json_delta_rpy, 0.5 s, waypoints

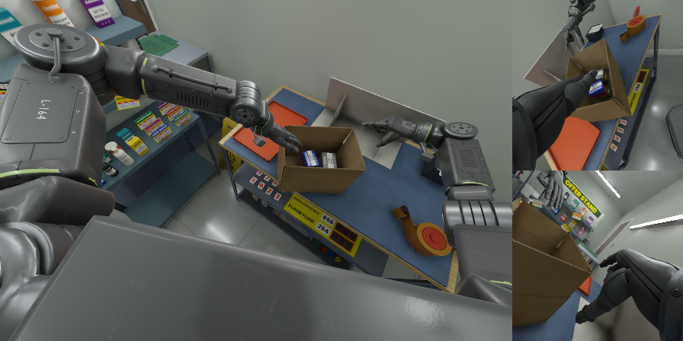R 618 -309 1071, 23 49 -84, 36 76 54, 61, tips 12 -11 103, 13 89 103, 5 37 62, -8 34 55, -18 33 50. L 441 20 1107, -15 6 -99, -52 84 13, 24, tips 49 -86 62, 22 -119 82, 4 -126 88, -15 -121 83, -33 -101 73. Base. Head 12 60. Camera 120 12 1552, 49 10 -87, 20 -98 0

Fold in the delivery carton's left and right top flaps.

{"right": {"position": {"x": 0.1, "y": 0.1, "z": 0.0}, "grip": 1.00, "thumb": {"thumb_x": -1.5, "thumb_y": -15.7, "thumb_z": -8.7}, "index": {"index_x": 3.6, "index_y": 17.5, "index_z": -9.9}, "middle": {"middle_x": -2.1, "middle_y": 38.6, "middle_z": 33.2}, "ring": {"ring_x": -3.1, "ring_y": 23.9, "ring_z": 34.6}, "little": {"little_x": -1.5, "little_y": 11.0, "little_z": 25.1}}, "left": {"position": {"x": 0.1, "y": 0.1, "z": 0.0}, "thumb": {"thumb_x": -2.4, "thumb_y": -1.1, "thumb_z": 0.2}, "index": {"index_x": 0.2, "index_y": -0.5, "index_z": -0.8}, "middle": {"middle_x": -0.1, "middle_y": -2.4, "middle_z": -2.3}, "ring": {"ring_x": 0.1, "ring_y": -0.4, "ring_z": -0.5}, "little": {"little_x": -0.2, "little_y": -1.3, "little_z": -1.7}}, "base": {"forward": 0.1, "left": 0.0, "turn_left": 0.0}, "head": {"pan": -0.1, "tilt": 0.0}}
